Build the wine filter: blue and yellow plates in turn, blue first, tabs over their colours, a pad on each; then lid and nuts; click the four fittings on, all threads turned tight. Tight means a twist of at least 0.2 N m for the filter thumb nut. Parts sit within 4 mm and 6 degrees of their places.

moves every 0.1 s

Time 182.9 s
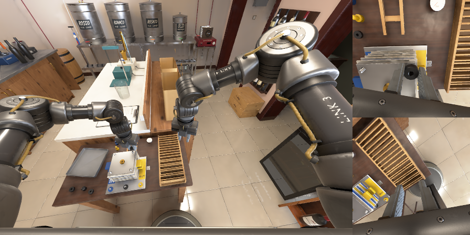C546 R508625335500600500597500475030e560523327 L433657340500600500599500488025e384562316 E500546

hold
L499500499
L499501497
L499502494
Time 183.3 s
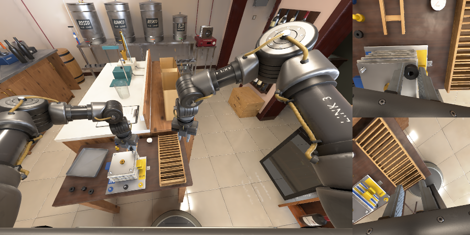C546 R508625335500600500597500475030e560523327 L433657339500600500599500488025e384562315 E500546

L499503492
L499504494
L499505497
L500505499
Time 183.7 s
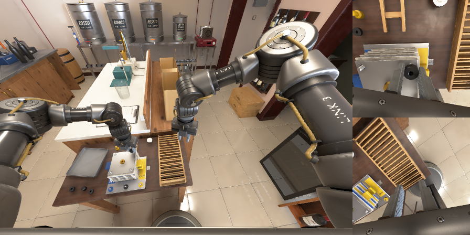C546 R508625335500600500597500475030e560523327 L433659337500600500599500488025e383563315 E500546

L500505500
hold
L500502500
hold
hold
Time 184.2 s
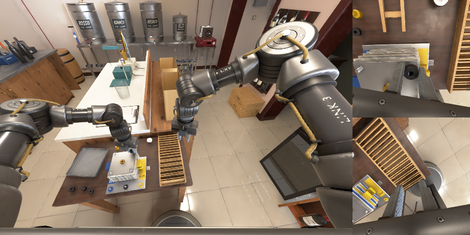C546 R508625335500600500597500475030e560523327 L433660337500600500599500488025e383564315 E500546

hold
L500503500500502500500
L500505500500507500500
L500505500500527500500
L500502500500549500500e503492503
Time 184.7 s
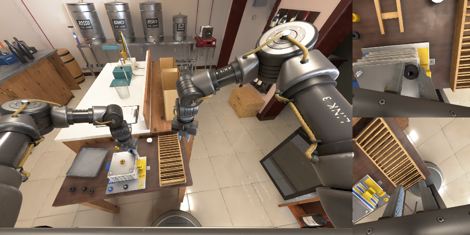C546 R508625335500600500597500475030e560523327 L433662337500600500597500475025e383565315 E500546

L499501500500563500500
L499501500500567500500
L499501500500567500500
L499501500500566500500e505491504
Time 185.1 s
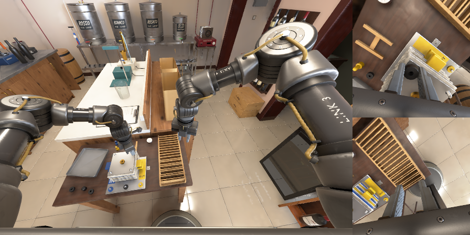C546 R508625335500600500597500475030e560523327 L433662337500600500543500410025e385562316 E500546

L499501501500566500500
L499501501500566500500
L499501501500566500500e505488504
L499501501500566500500
